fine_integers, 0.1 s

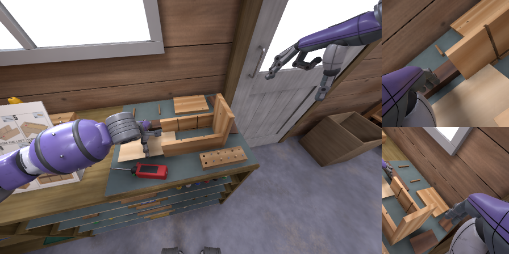R 443 -249 336, 0 0 -100, 82 57 0, 96, tips 15 -12 123, 24 106 124, 6 106 126, -10 40 66. L 474 180 49, -4 2 -100, -99 -16 3, 96, tips 15 30 113, 21 -123 113, 4 -124 114, -13 -124 110. Base. Head 0 49. Camera 161 0 501, 66 0 -75, 0 -100 0
44260,-24878,33593,14503,27859,29,9600,1469,-1225,12266,2402,10626,12405,595,10619,12565,-1010,4010,6615,47415,18020,4899,23832,-20330,-618,9600,1536,2990,11274,2113,-12270,11278,395,-12375,11405,-1264,-12404,11037,0,0,0,5,8549

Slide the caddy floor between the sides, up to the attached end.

44369,-24820,33341,14373,27906,122,9600,1472,-731,12364,2402,10223,12507,594,10430,12563,-997,3961,6669,47372,18357,4897,23804,-20307,-477,9600,1540,2742,11424,2110,-12122,11425,395,-12123,11608,-1262,-12158,11186,-3,-9,1,-23,8519
